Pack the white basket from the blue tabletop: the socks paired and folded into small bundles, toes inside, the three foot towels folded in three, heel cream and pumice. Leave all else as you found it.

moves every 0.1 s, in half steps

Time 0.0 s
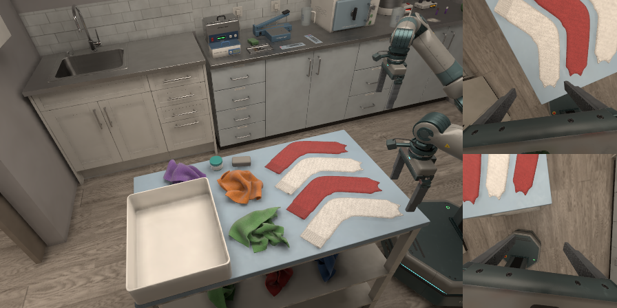C541 R657682539500600500505500600128e703630609 L629695415500600500505500600128e689642357

R503498501 L503498501
B500497502
B500491508
B500481517
B500471526
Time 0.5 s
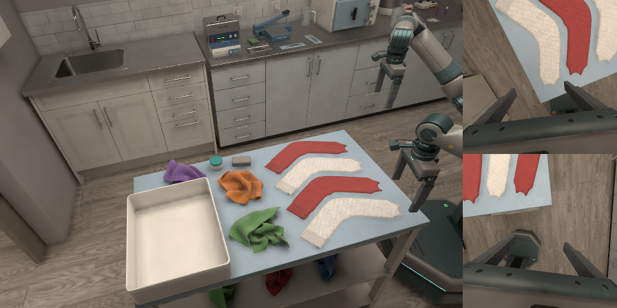C541 R655682540500600500502500600128e701630611 L631695415500600500501500600128e692642359

R502500506 B499462534
B500454541
B500447547
B501441553
B501436557
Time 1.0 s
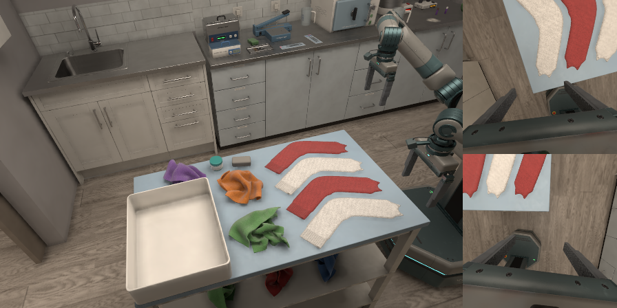C541 R648682546500600500485500599128e682630622 L645695419500600500485500599128e713642372

B502432561
L501498502 B502430563
B502428565
B502428565
B501430563
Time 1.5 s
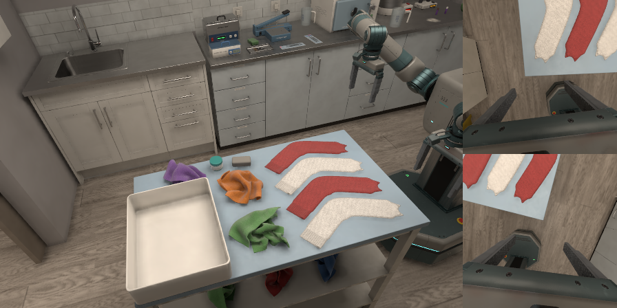C541 R635682552500600500463500593128e652630634 L662695428500600500462500593128e738642398

B501433560
B501436557
B501441553
B501448547
B500456540
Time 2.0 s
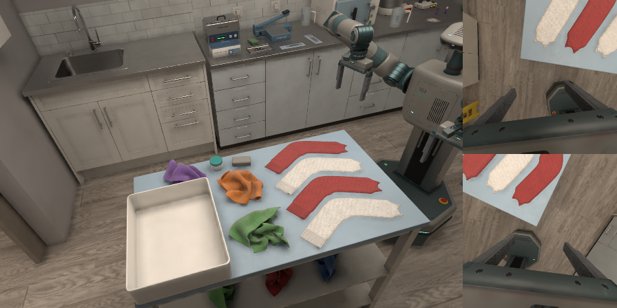C541 R624682556500600500446500584128e623630639 L673695438500600500445500584128e756642424

B500464533
B500473525
B500482517
B500491508
hold
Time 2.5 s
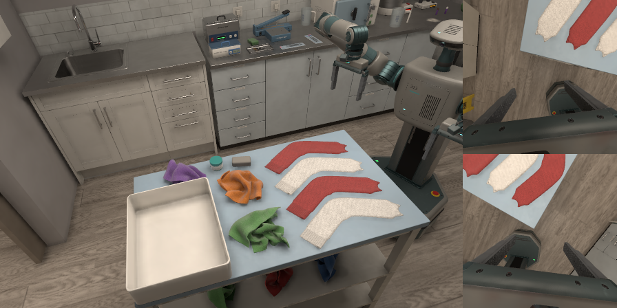C541 R620682556500600500440500580128e612630639 L677695442500600500440500580128e761642436

hold
hold
hold
hold
B500499501
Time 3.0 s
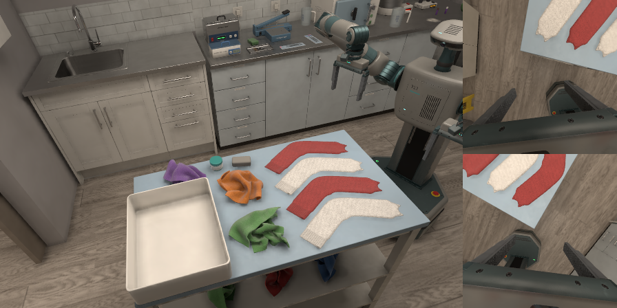C541 R620682555500600500440500580128e612630639 L677695442500600500440500580128e761642436

B499495505
B498488513
B497480521
B497473529
B496466536
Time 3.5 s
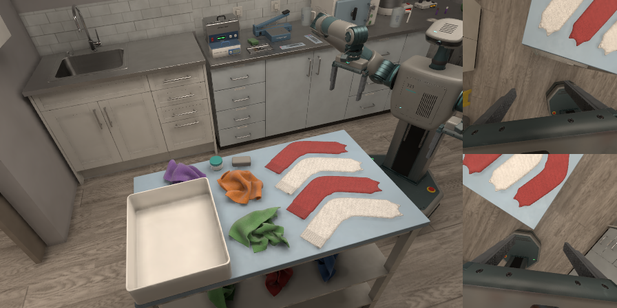C541 R618682554500600500435500576128e605630638 L683695445500600500434500576128e766642443

B495460543
B495453549
B495448556
B494443561
B494439566
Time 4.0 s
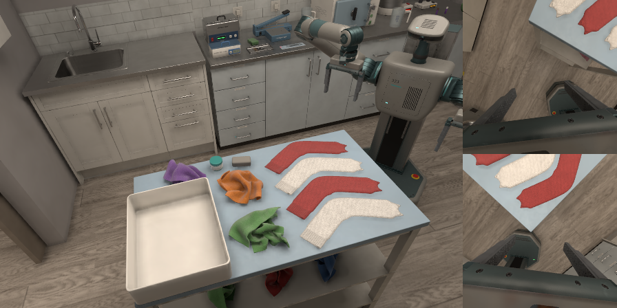C541 R612682552500600500421500562128e585630631 L698695458500600500421500561128e778642470

B494434570
B494431574
B493428576
B494426578
B494425580
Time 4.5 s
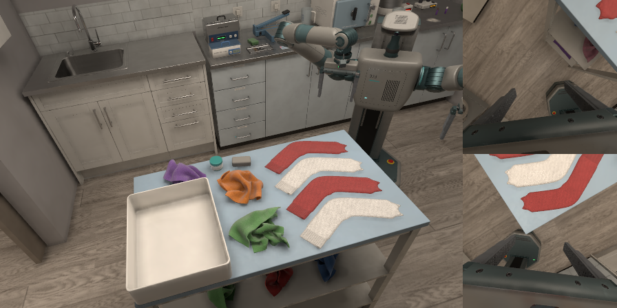C541 R605682547500600500407500538128e558630616 L713695479500600500407500537128e787642513

B494425581
B494426580
B494427578
B494428576
B494431574
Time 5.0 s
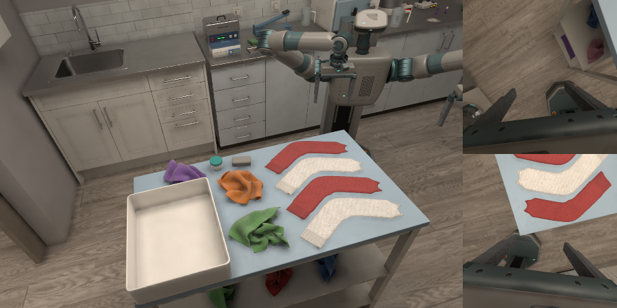C541 R600682540500600500401500510128e535630592 L722695505500600500400500510128e784642558

B494434571
B494439566
B494443561
B495448555
B495453550
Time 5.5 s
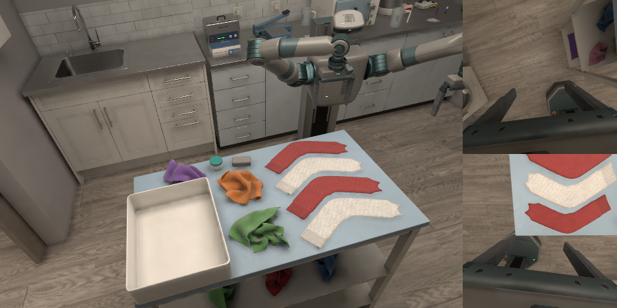C541 R597682533500600500401500488128e521630569 L724695527500600500401500487128e772642594

B495460543
B496467536
B497474529
B497480522
B498488513
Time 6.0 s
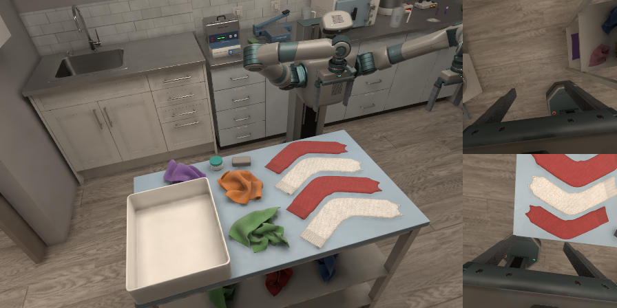C541 R596682529500600500403500477128e517630555 L723695537500600500403500476128e762642611

B499494505
B501494501
B504486500
B508475500
B510464500
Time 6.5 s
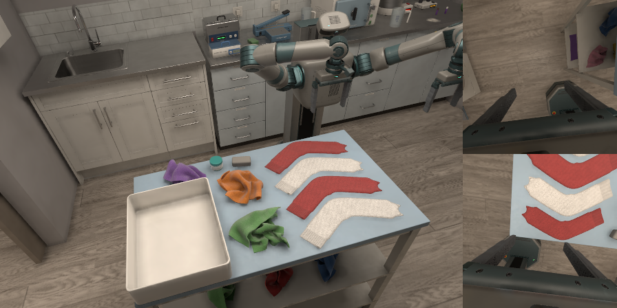C541 R591682526499600500403499476128e512630551 L718695535499600500403500476128e757642610

B512454499
B515447499
B517441500
B518437500
B518434500
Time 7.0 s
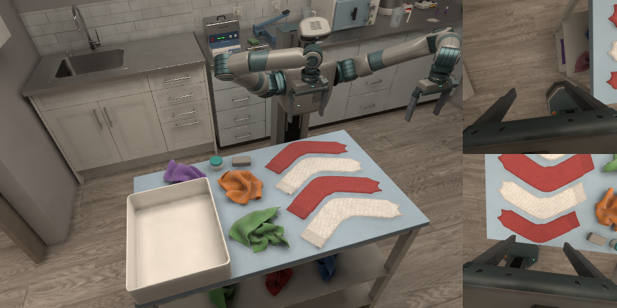C541 R563682510500600500403500476128e486630537 L690695519500600500403500476128e731642595

B519433500
B518433500
B518436499
B516441499
B515447500
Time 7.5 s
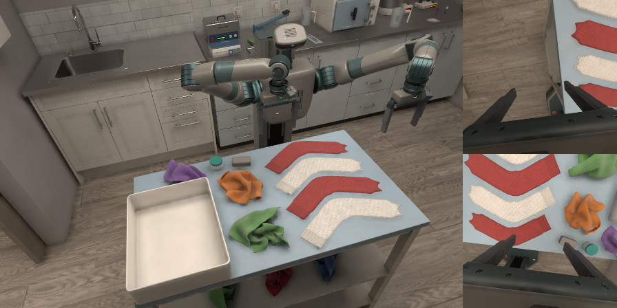C541 R532682493500600500403500476128e455630520 L659695502500600501403500476128e701642578

B513454500
B511462500
B508472500
B505483500
hold
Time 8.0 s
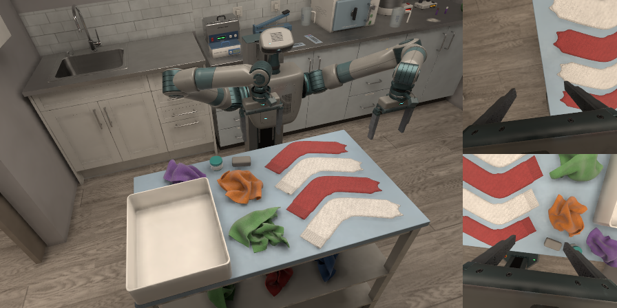C541 R518682485500600501403500476128e439630511 L645695494500600501403501476128e684642569

hold
hold
hold
hold
hold
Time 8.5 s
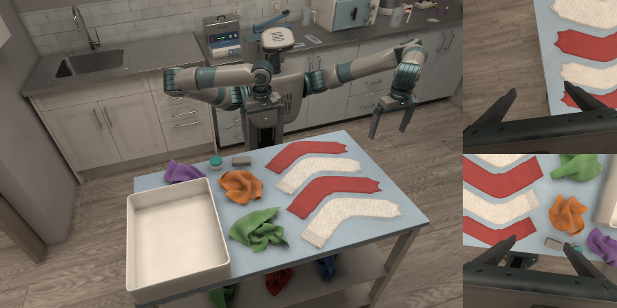C541 R519682486500600500403500476128e439630511 L646695494500600500403500476128e684642569

hold
hold
R513522506500484500488 L466510518500510500488
R524546509500468500476 L431524534500520500476
R534566512500454500500 L406534546500526500500
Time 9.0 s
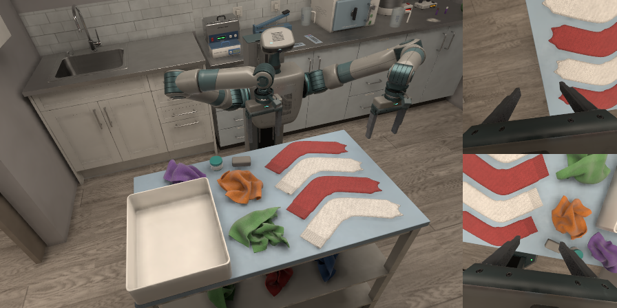C541 R521686486500600500406500467104e440631509 L640697497500600500402500482104e684642568

R535570511500452500488e521530463 L402538547500528500488
R534568514499454498500e523528467 L406536546500528500500
R532566513499458498488 L410536545500526500488
R530564513499460498500 L417536542501524502500e485494480
R528562509500464500489 L422536539501522502489
